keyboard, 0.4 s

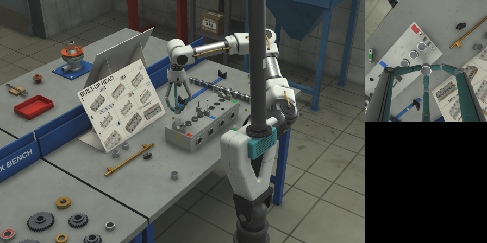R -42 1231 2011, -1 100 1, -93 -1 38, 26, tips 0 -20 198, 17 10 199, -16 10 199. Base. Camera 1388, -1 54 84, 100 2 0

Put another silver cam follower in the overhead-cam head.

> d78 r22 w45 q7 x15
